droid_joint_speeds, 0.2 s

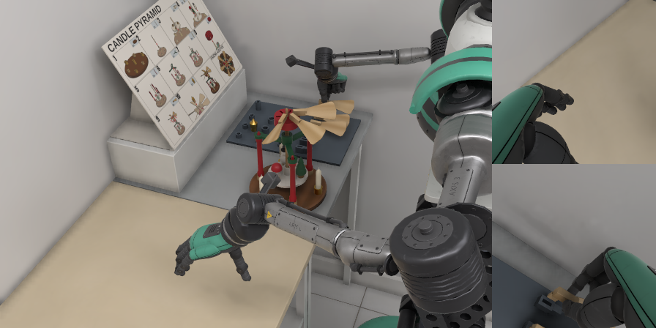R joints 10 42 -18 81 7 -88 104, 414 -496 69, 2 0 -100, -5 -100 0, 0, tips 15 39 124, 16 59 125, 7 45 63, -10 42 56, -22 41 51. L joints 63 92 -86 122 49 -41 49, 406 359 227, -1 0 -100, -100 0 1, 96, tips 15 12 123, 21 -106 124, 4 -106 125, -13 -107 122, -28 -104 102. Torso joints 442. Base. Camera 45 1028 1075, 31 -72 -62, -93 -35 -6

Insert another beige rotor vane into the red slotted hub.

[-0.04, 0.19, -0.01, 0.29, 0.16, -0.14, -0.02, 1.00, 0.000, 0.000, 0.000, 0.000, 0.000, 0.000, 0.000, 0.000, 0.000, 0.000, 0.000, 0.000, 0.000, 0.000, 0.000, 0.00, 0.01, 0.01, 0.01, 0.01, 0.00, -0.01, 0.00, 0.000, 0.000, 0.000, 0.000, 0.000, 0.000, 0.000, 0.000, 0.000, 0.000, 0.000, 0.000, 0.000, 0.000, 0.000, -0.004, 0.000, 0.000, 0.00]
